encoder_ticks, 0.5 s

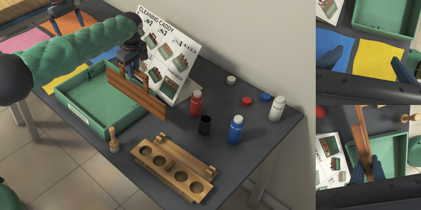R joints -44 138 35 91 123 -72 107, 838 -402 1061, 1 0 -100, -98 -18 0, 18. L joints 86 38 -74 102 96 -80 -16, 795 43 1025, 7 -40 -91, -98 -17 0, 110. Torso joints 581. Base. Camera 329 -1262 1929, 40 56 -72, 81 -59 0
1549,3614,2445,3082,3447,1230,3260,18,3022,2478,1204,3208,3135,1133,1862,110,581,0,0,2048

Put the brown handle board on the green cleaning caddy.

1509,3650,2538,3131,3423,1223,3394,0,3021,2478,1204,3208,3134,1134,1862,110,582,0,0,2048
